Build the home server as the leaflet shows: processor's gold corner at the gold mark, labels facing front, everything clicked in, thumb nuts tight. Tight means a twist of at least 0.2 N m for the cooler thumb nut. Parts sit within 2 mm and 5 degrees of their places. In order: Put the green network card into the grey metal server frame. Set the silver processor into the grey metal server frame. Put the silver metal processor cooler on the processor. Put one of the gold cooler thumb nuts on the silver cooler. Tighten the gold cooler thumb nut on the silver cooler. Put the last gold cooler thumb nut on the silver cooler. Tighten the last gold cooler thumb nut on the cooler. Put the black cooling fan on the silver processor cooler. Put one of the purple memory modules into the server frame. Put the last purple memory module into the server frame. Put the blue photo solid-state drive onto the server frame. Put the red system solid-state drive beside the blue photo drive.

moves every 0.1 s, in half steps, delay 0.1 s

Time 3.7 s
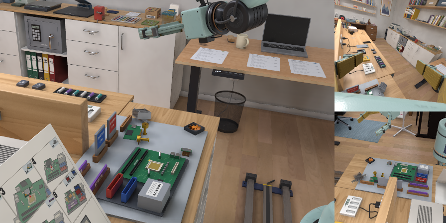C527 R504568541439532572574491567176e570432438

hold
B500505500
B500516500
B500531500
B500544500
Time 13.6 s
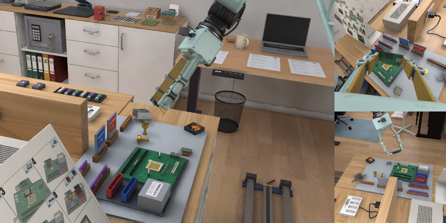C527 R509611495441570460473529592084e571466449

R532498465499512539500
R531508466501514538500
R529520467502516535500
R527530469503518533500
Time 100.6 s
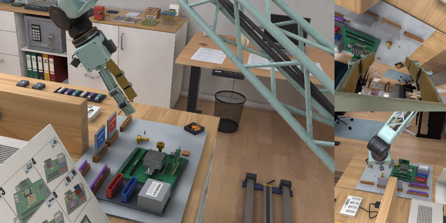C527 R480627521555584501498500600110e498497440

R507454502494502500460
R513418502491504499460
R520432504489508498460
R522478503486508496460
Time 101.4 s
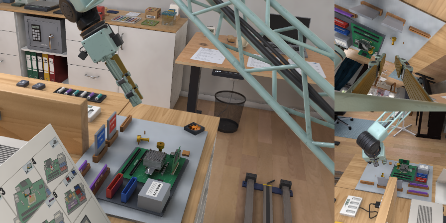C527 R485629522556581485506515599035e500510449

R504614499490504497500
R504606501490506497500
R502570499
hold
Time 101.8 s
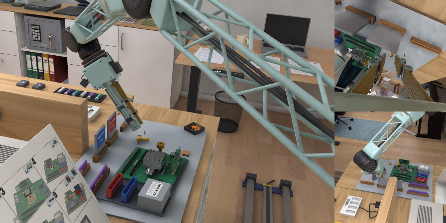C527 R486650522558578477510522597035e498530455

hold
hold
R519468517505496502540
R537432534511494502540
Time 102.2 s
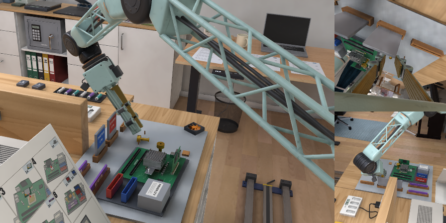C527 R487648523558579479508520598035e499527455

R547410539515494505540
R545416537515492505540
R543416538514490504540
R537416534516490503535
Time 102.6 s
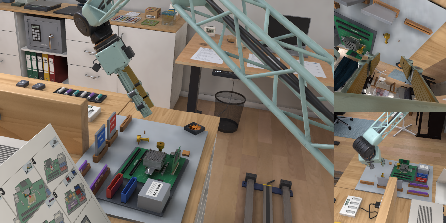C527 R496630531556582490503510599089e507506452

R515432518516492503500
R483452495516494503500
R448490472
R429518453504498499500
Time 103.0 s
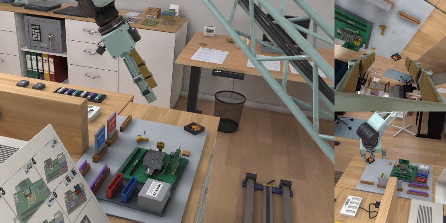C527 R495620531554584501498500600110e508493445

R420538447
R427536449
R453524470
R483510489
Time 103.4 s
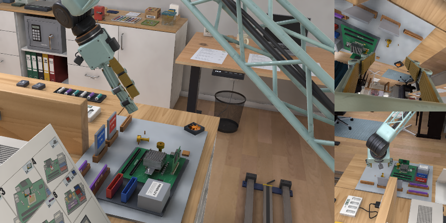C527 R480627521555583502497500600110e498498440

hold
hold
R507458502494504500460
R514428504487508498460
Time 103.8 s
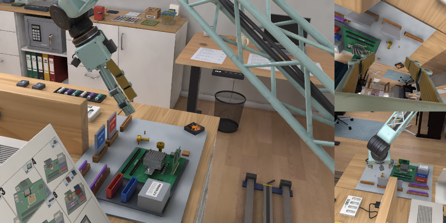C527 R481624521555583500498501600110e499497440

R522474503484510497460
R522562503483510495460
R518612502483508493460
R511614500485508493460
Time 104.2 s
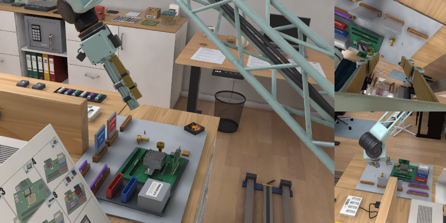C527 R485630522556582487505512599067e500508448

R506610500485508495468
R504606499486506496500
R506568500
R502526499498502501500
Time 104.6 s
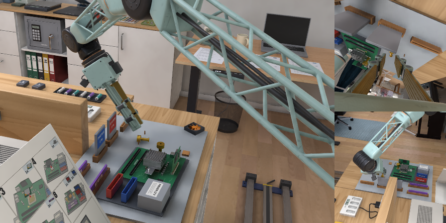C527 R486650522558578477510522597035e498530455

hold
hold
R518466515507496502540
R538432531511494502540
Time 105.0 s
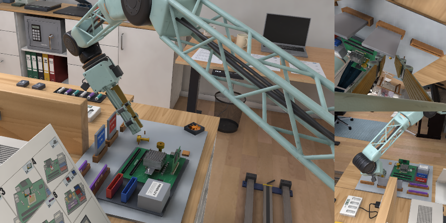C527 R487648523558578478509520598035e499528455

R547410539515492505540
R545416539515492505540
R542416536517490505540
R537416534517490505540
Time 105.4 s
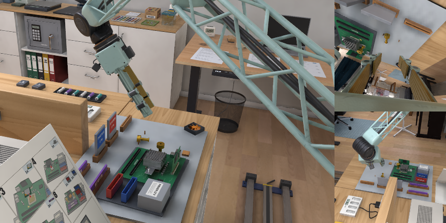C527 R497630531556582490503510599079e507506452

R514432516516490503531
R483454495514492504500
R450488471509496501500
R429518455
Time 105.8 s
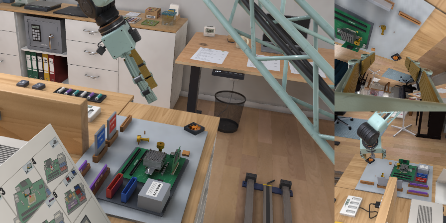C527 R495620531553585501498500600110e509493444

R418538448501500497500
R425538450
R453522468
hold
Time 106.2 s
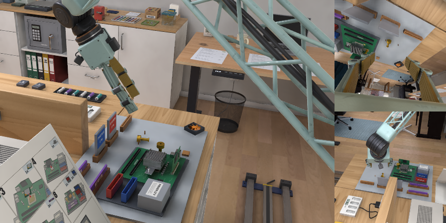C527 R480627521555584502498499600110e498497440

hold
hold
R513504502489506500460
R527514503482510496460
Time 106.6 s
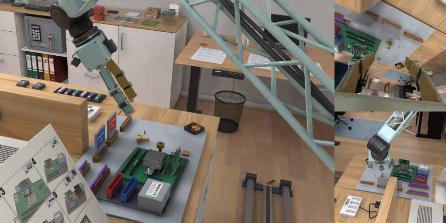C527 R481626521555584499499502600110e499499441

R527552505477514495460
R517586500479514495500
R511608502481512494460
R508604499483510493460
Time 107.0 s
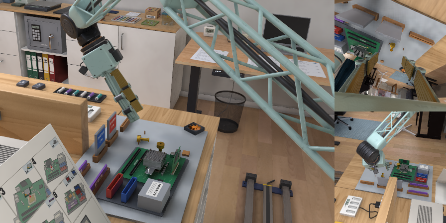C527 R485641522556581481509517598073e499519452

R506566500490506495462
hold
hold
hold
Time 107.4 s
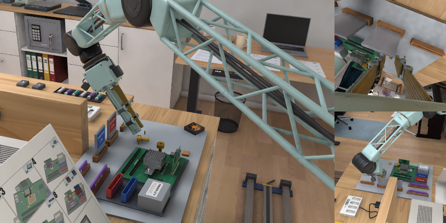C527 R486649522557578476512521597035e498531456

R500502500
hold
hold
R505514496501498502500
